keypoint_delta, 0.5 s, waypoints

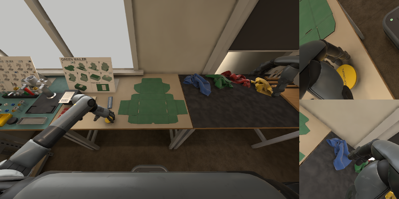R 443 265 288, 0 100 0, 0 0 100, 96, tips 17 -13 122, 29 106 123, 6 107 125, -18 107 121. L -326 656 323, -26 96 -2, -96 -26 -9, 96, tips 17 13 122, 29 -106 123, 6 -107 125, -18 -107 121. Base. Head 0 52. Camera 1494, 0 79 61, 100 0 0

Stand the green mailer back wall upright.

R500500500 L509455500500499499500499499t500500500m500500500r500500500 B500500500 E500500
